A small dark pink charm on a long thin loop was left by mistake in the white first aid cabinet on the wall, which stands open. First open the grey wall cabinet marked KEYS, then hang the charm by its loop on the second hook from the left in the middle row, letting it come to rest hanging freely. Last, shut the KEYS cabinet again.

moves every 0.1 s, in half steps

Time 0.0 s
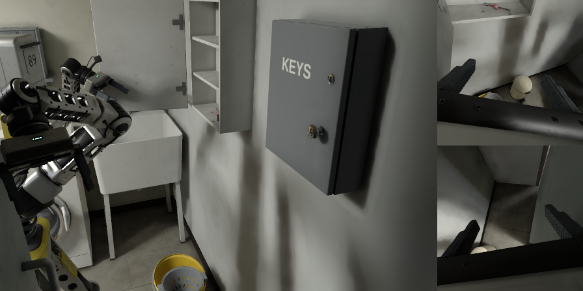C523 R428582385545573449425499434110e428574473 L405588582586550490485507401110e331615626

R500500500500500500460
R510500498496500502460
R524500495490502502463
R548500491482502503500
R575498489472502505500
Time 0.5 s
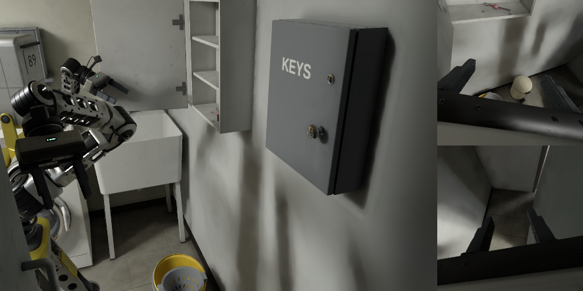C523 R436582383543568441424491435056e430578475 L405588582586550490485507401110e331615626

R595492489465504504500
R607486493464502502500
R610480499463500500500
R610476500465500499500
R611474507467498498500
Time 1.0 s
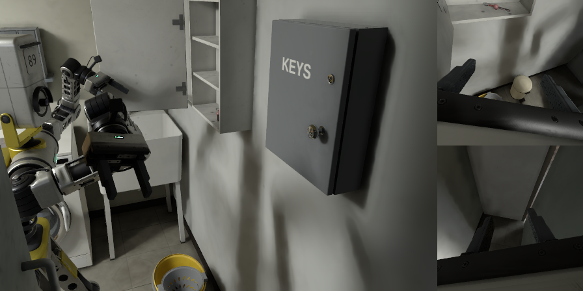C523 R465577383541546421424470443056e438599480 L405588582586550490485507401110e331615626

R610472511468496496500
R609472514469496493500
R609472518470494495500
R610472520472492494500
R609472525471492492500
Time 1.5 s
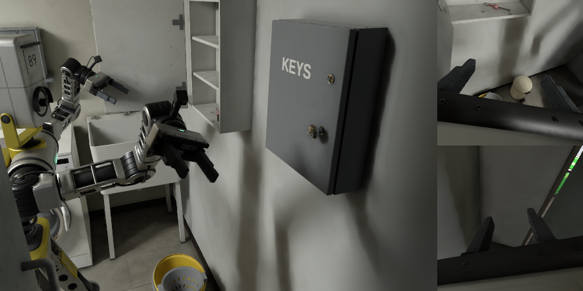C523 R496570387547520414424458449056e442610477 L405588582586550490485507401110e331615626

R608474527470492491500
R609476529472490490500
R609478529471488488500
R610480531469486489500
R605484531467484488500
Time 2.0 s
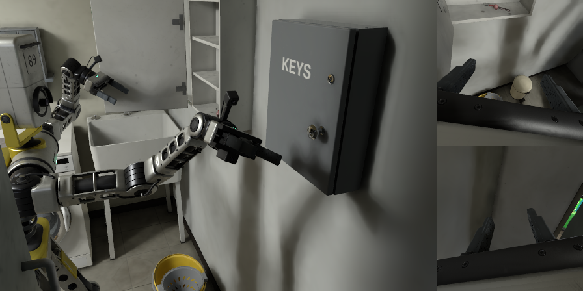C523 R526564396556492417425452454056e446616466 L405588582586550490485507401110e331615626

R597486527467482488500
R585488524467480488500
R570490519467480488500
R558492515468480489500
R549492510468478491500
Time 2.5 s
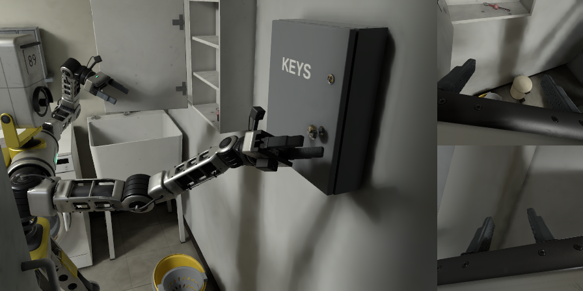C523 R546562402567462436428447456056e448618451 L405588582586550490485507401110e331615626

R540492508467476494500
R531492507468476496500
R523492508470476499500
R518494508469476504500
R515494509469476508500
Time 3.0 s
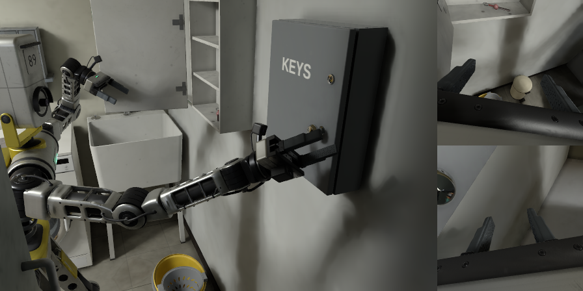C523 R554561404578448465437434458056e447620437 L405588582586550490485507401110e331615626

R510498509472476511500
R505498511475478512500
R500500511478482515500e502502510
R497500510481486516500
R497506514480486521500
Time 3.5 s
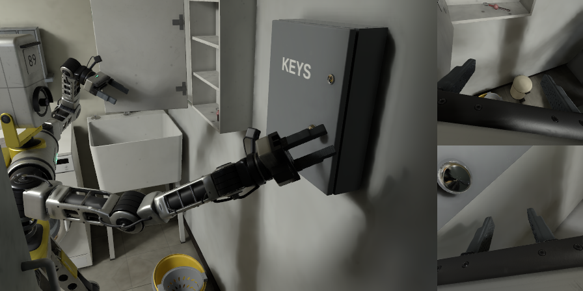C523 R554561407589455491455418465056e446621434 L405588582586550490485507401110e331615626

R493506514481486527500
R485506517483490533500
R479506524486492534500
R473506535486496536500
R469506545489500537500
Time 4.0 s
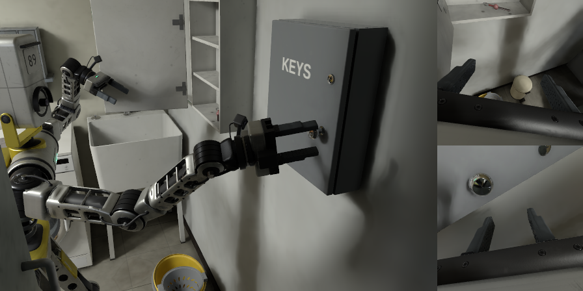C523 R549563413599484502485404475056e447620435 L405588582586550490485507401110e331615626

R463502558494506537500
R459500569495508535500
R465498562496506528500
R477500544499504518500
R490500523499502509500
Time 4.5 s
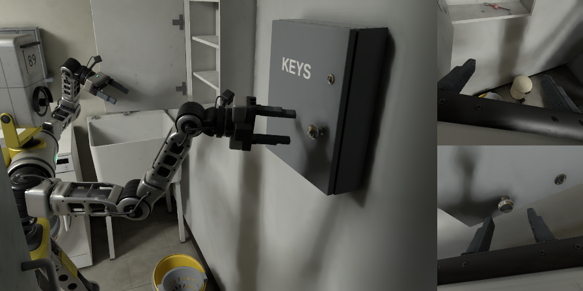C523 R540563428600508497508403478056e448618443 L405588582586550490485507401110e331615626

R497500508
hold
hold
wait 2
R515504500498504501496
R530506501498508501500
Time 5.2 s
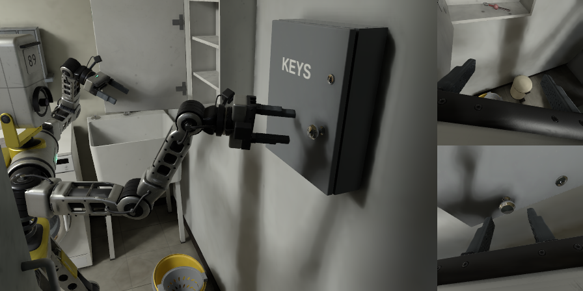C523 R541563428599509496508403479053e448617444 L405588582586550490485507401110e331615626

R546510501499510503500
R556512499499512503500
R549510499499512503500
R534508499500510500500
R517504500500504500500
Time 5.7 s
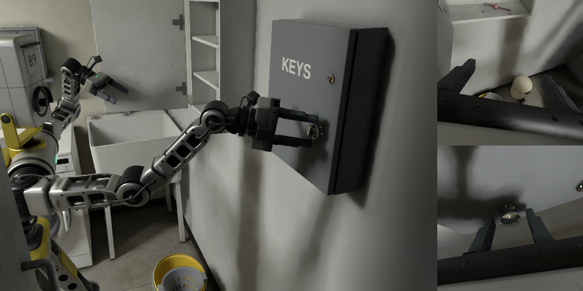C523 R553566428598511486508403479052e447609445 L405588582586550490485507401110e331615626

hold
hold
R499500498500500500460
R499500498500500500460
R500500500500500500460
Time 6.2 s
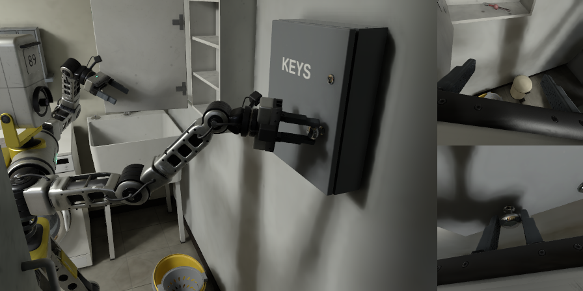C523 R554565428598511486508403479034e447608445 L405588582586550490485507401110e331615626

R501502502500500500490
R500502500500500500490
R493502499500502500490
R483502496
R463502494501502497500
R440502490502504495500
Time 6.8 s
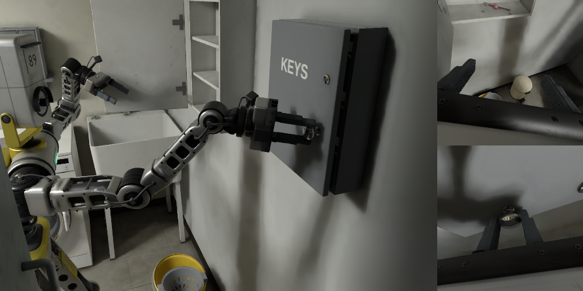C523 R550565427598510484507402479035e448613446 L405588582586550490485507401110e331615626

R419502492501506493500e502574499
R408502496503506492500e497574497
R405500504503504490500
R406502512501502491500
R405502521498502490500
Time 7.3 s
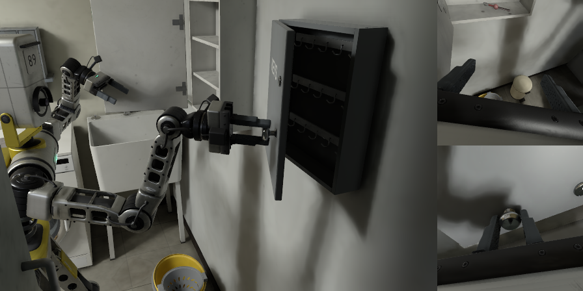C523 R525565427598503479498402478035e447631446 L405588582586550490485507401110e331615626

R406502530500500489500
R411502536500498489500
R414500544500496489500e491534515
R417502551498496490500e491530515
R422500558496494491500e492524523
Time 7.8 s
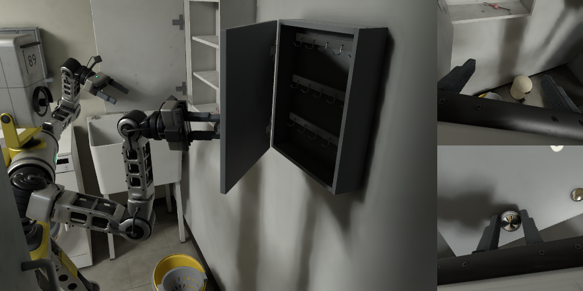C523 R501565437598493479489402481034e444641450 L405588582586550490485507401110e331615626

R428502566495492489500e491522525
R431500574494490490500
R437500579492490490500
R443500584490488491500
R452502589489486494500e493508531
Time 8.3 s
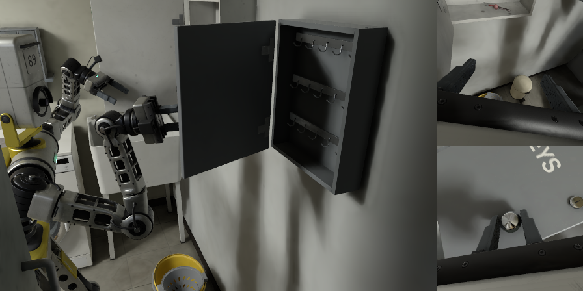C523 R482565456598484487482402487034e442644459 L405588582586550490485507401110e331615626

R460500588490486491500e493508525
R473502571491488495500
R484502550494490496520
R493502526
R497500508497496499500
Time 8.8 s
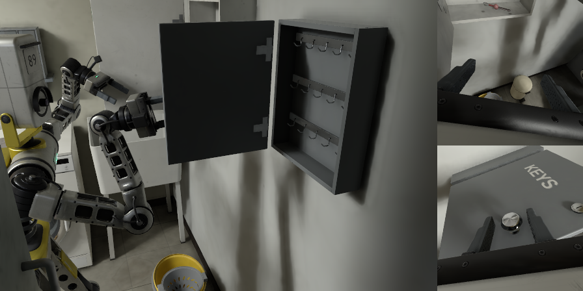C523 R476565472598479496479403491054e441645464 L405588582586550490485507401110e331615626

hold
hold
hold
R485502500
R467506503501500502523
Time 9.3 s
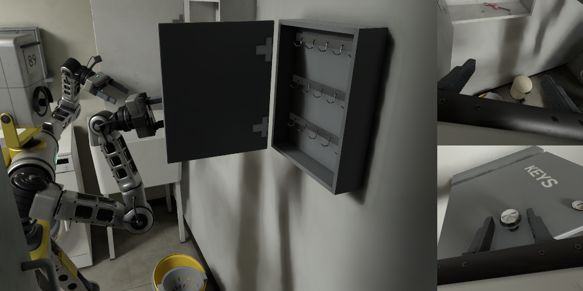C523 R474565472598479497479403492054e441645464 L405588582586550490485507401110e331615626

R455512516507498506500
R458518534511494511500e487486557
R488520565513486516500e473492578
R521522593515478522500
R535526607516474524500
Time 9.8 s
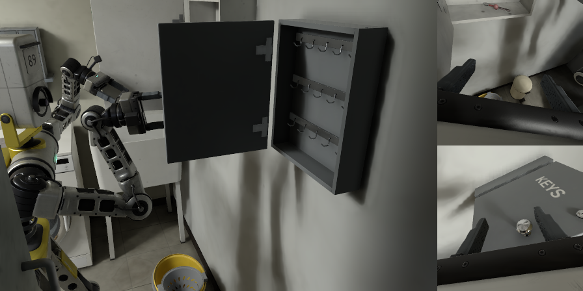C523 R469570486599491506492402481077e436644479 L405588582586550490485507401110e331615626

R534530611514474524500e475502545
R533532612514472523500e476502536
R532532610514472523500e477502533
R529534609514472524500e490498517
R525534609516472524500e507492495
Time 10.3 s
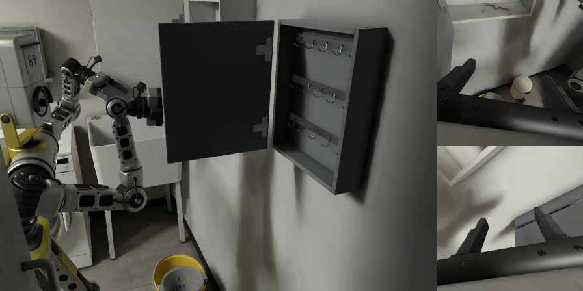C523 R478579516594511531521407470077e430644489 L405588582586550490485507401110e331615626

R523534605516474524500e514492486
R523534599517474526500e511488491
R519534594517476526500e509488494
R517534590517476526500e499490507
R515530585518478527500e499490507
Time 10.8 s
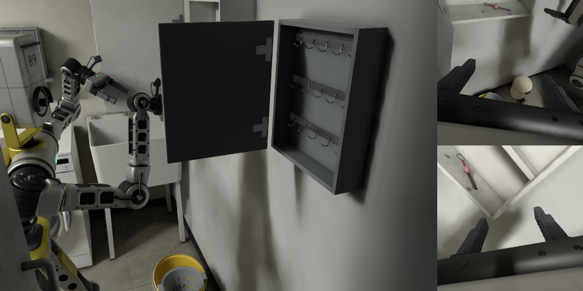C523 R483588543580526554549421464077e432641488 L405588582586550490485507401110e331615626

R511528580518480529500e499486509
R509526570518482529500
R509522563518482529500e495486513
R507518555519486531500e502480506
R508518546520490533500e499482509
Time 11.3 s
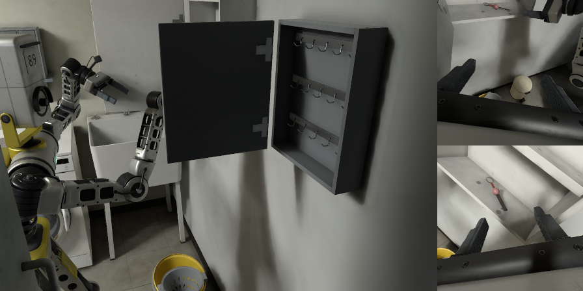C523 R486595563561536571575445463077e431636492 L405588582586550490485507401110e331615626

R508516540518494534500
R505514535518496534500
R507510527515502533500e502480504
R508510520514506533500e507478497
R509512518514508533500
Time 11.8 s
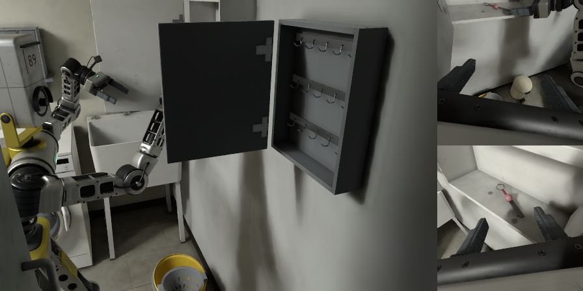C523 R488599571548542577588478457077e430631494 L405588582586550490485507401110e330615626

R510512520512510534500
R509510518509510527500
R505506511504508516500
R504504505501504508500
hold
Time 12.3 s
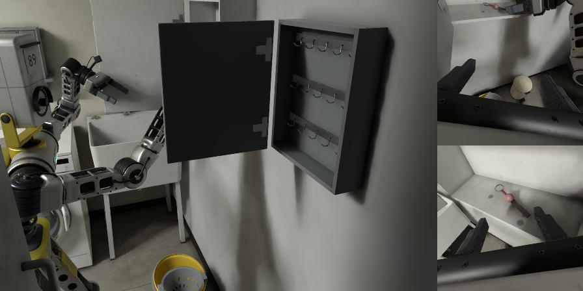C523 R490601575544546577587500450077e429626497 L405588582586550490485507401110e330615626

R500500500
hold
R501502502
R506506509500502500500
R511512517
R518520527
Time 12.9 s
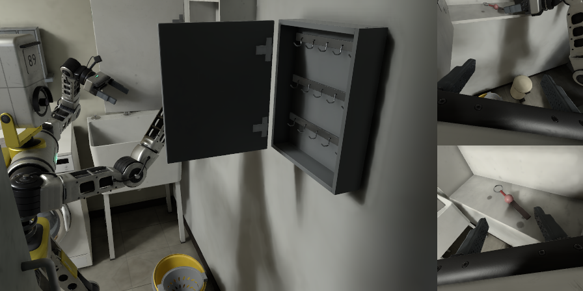C523 R491602577545546576586500449077e429625497 L405588582586550490485507401110e330615626

R520524533502502499500
R519522531
R517518526
R511512517
R506508510
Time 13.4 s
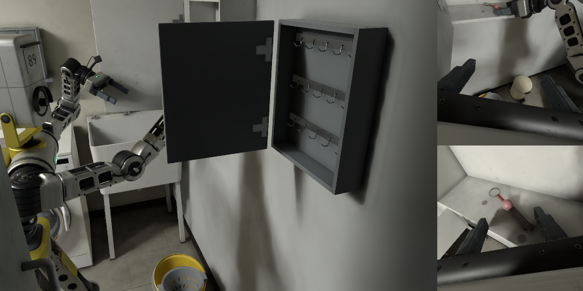C523 R496608585545546576586500449077e428621499 L405588582586550490485507401110e330615626

R502504506
hold
hold
R500500500500500500460
R500502500500500500460
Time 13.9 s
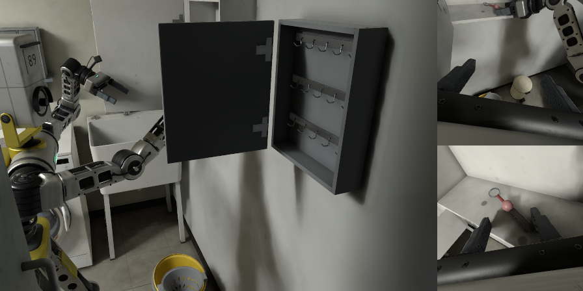C523 R496608585546546576586500449051e428620499 L405588582586550490485507401110e330615626

R500500500500500500460
R500500500500500500463
hold
hold
R500498500
R497488499
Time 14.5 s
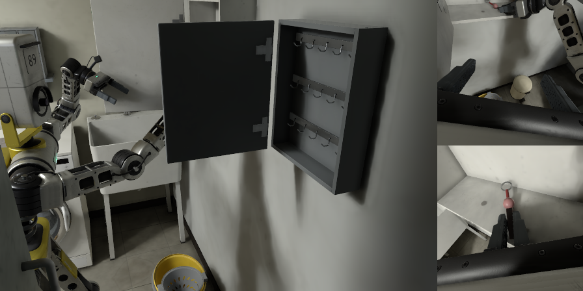C523 R496608585546546576586500449011e428620499 L405588582586550490485507401110e330615626

R495476498
R488470496
R483472494
R488482496
hold
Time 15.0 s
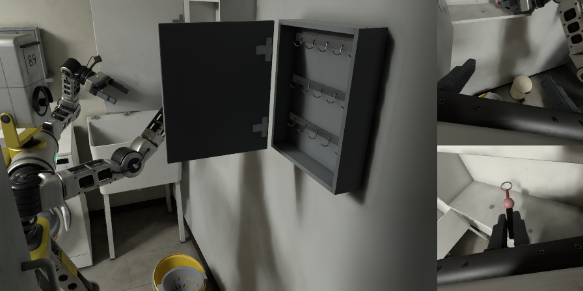C523 R493602584546546576586500449011e428618499 L405588582586550490485507401110e330615626

hold
R492498490500496489500
R480498478501492480500
R474506457500492474500
R471510439499494470500e504598468
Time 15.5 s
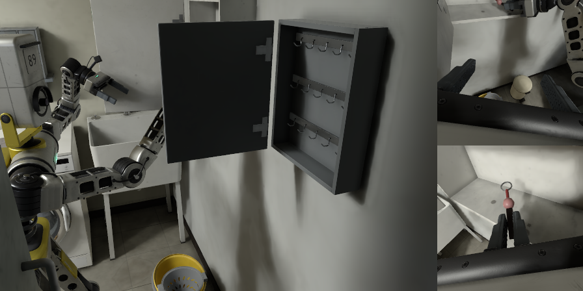C523 R489602579548539579587489452011e428630498 L405588582586550490485507401110e330615626

R471518419501496470500
R474522405501498470500
R481526395501502471500
R489528394502504473500
R498532393503506475500e490580427
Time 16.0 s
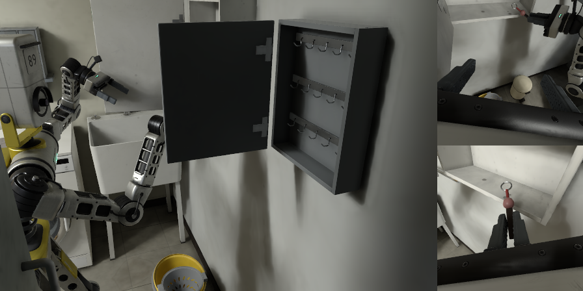C523 R483607554557524579581466452011e426656484 L405588582586550490485507401110e331615626

R506532392504508477500e487572421
R514532391504508477500e481566421
R521532392504510479500e474560420
R528532394505512481500e469554420
R535532395505514481500e466546423
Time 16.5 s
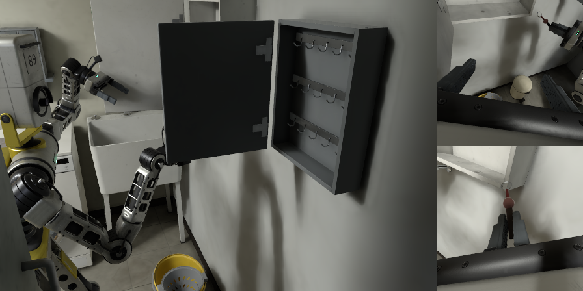C523 R487616524567508574568453443011e421674462 L405588582586550490485507401110e331615626

R540530397507514480500e465540426
R547528399509514479500
R554526400510516481500
R560522404510518481500
R564516407511518480500
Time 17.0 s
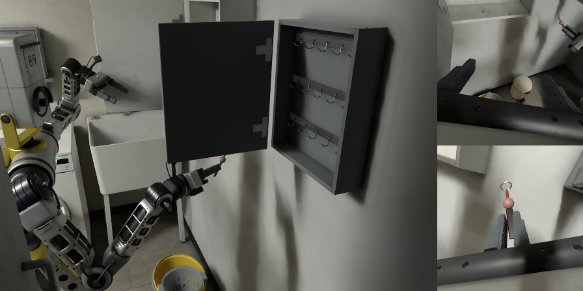C523 R501623497576489563549447431011e412682444 L405588582586550490485507401110e331615626

R569510409512518482500e497496450
R573500410514520481500e511486452
R577488413518520482500
R575468418520518481500
R570448424521518483500
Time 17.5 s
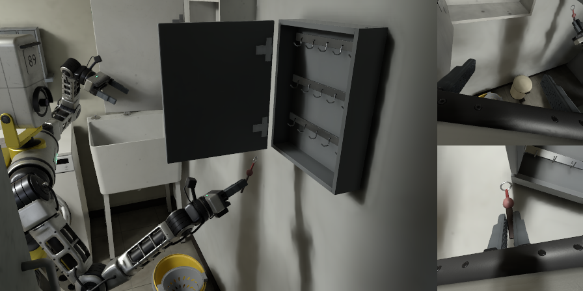C523 R521621473582466546527452417011e416677431 L405588582586550490485507401110e331615626

R557428434524514484500
R543410446524508486500
R528396458521502489500
R518390471520496492500e546454512
R518390486521488494500e549450525
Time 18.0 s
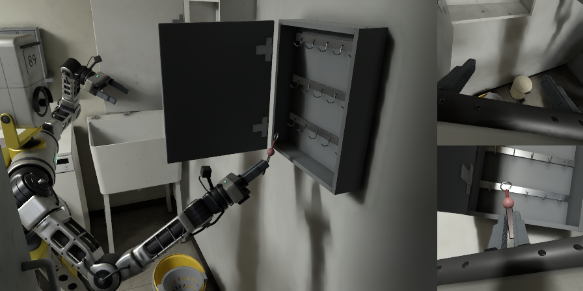C523 R532596459579449533517468407011e429663428 L405588582586550490485507401110e331615626

R523390497521482494500e554442543
R530408509517478495500e551440557
R535434518512478497500
R526462517507484497500
R512486508
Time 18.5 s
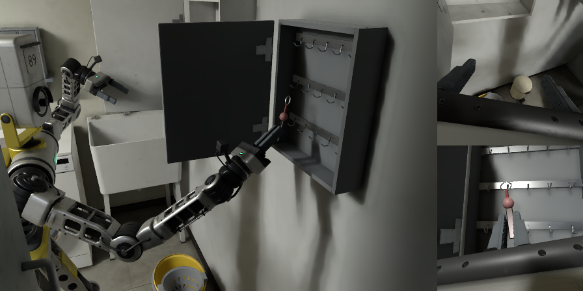C523 R540575461571440538533480408011e441648441 L405588582586550490485507401110e331615626

hold
hold
R501500502
R506494504
R512488508501500502500
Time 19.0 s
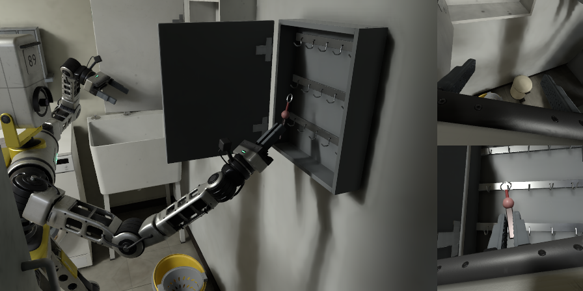C523 R541574462571440538533480408011e442647442 L405588582586550490485507401110e331615626

R522480512
R532476515502500504500
R533482512
R528496510
R522510506
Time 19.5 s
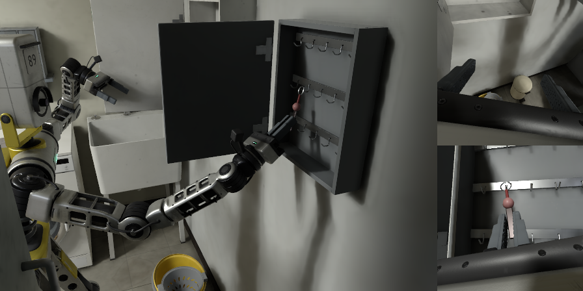C523 R548570466572441538534482408011e445637447 L405588582586550490485507401110e331615626

R517514504
R510512504
R505506502
hold
hold
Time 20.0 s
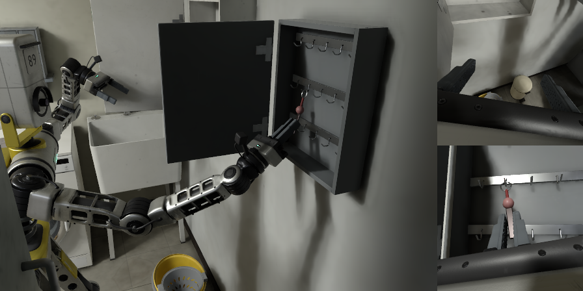C523 R550572466572441538534482408011e446635449 L405588582586550490485507401110e331615626

R502502499498500501531
hold
hold
hold
R497500499
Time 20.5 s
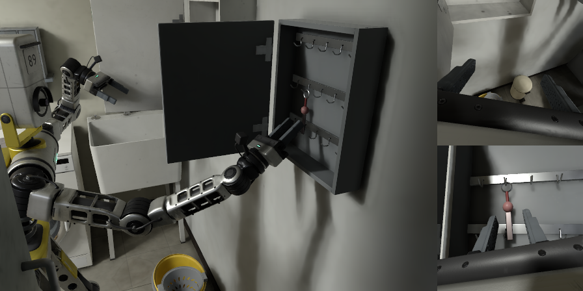C523 R550573466572442538534481408042e446635449 L405588582586550490485507401110e331615626

R480510489
R462520481
R454524478
R456520481
R472512490
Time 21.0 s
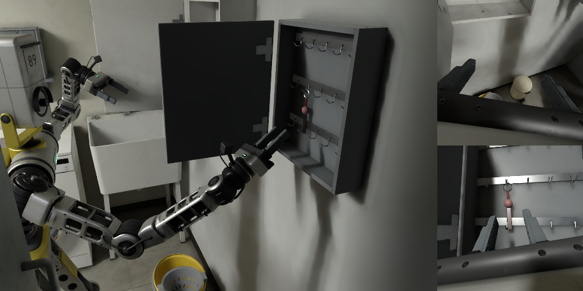C523 R541578461572442538534481408042e441648442 L405588582586550490485507401110e331615626

hold
hold
R500500500
R497502499502502499460
R488516496504506498460
R478536494507512497460
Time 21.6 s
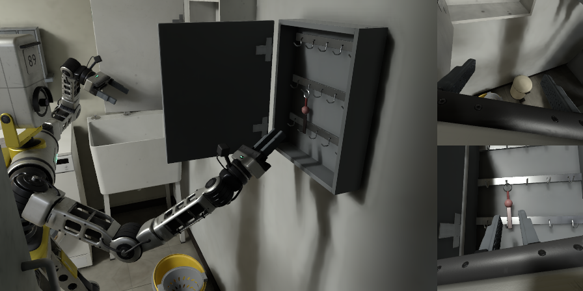C523 R539579461572441536532482407013e439652441 L405588582586550490485507401110e331615626

R462560487512522497487
R446580485514530498500
R439584488516532502500e430584481
R436578496515530505500e431564448
R429574512515530509500e434556471
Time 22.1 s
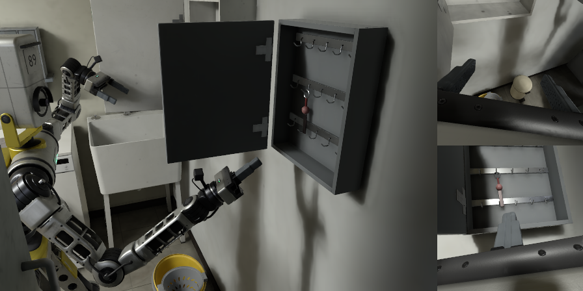C523 R525599458579439509507494400000e424672438 L405588582586550490485507401110e331615626

R423568529515530516500e436554513
R422552547514528523500
R420532558511524528500
R420508563510520530500
R419486567507516534500
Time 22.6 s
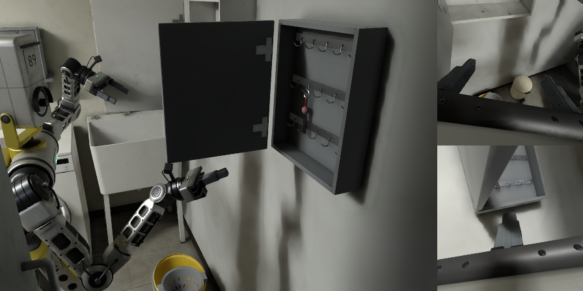C523 R504610470589458483483505402000e411682449 L405588582586550490485507401110e331615626

R420462558506514536500
R422448542506510536500
R431440511504506537500
R442440480502504536500
R470460458501504528500
